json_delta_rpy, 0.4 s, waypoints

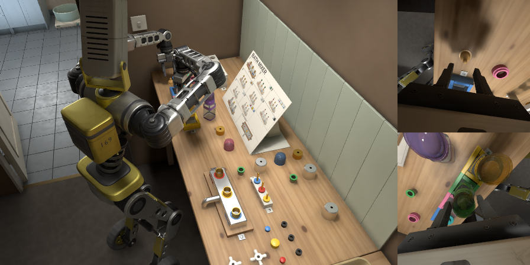R 448 52 140, 0 0 -100, -96 -29 0, 60. L 583 304 73, -10 -18 -98, 88 -47 0, 46. Base. Camera -417 -860 1076, 52 50 -69, 67 -74 -3

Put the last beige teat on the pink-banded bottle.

{"right": {"position": {"x": -1.8, "y": -1.0, "z": 49.3}}, "left": {"position": {"x": 0.3, "y": -0.7, "z": -38.3}, "rotation": {"roll": 0.1, "pitch": 0.0, "yaw": -0.1}}}
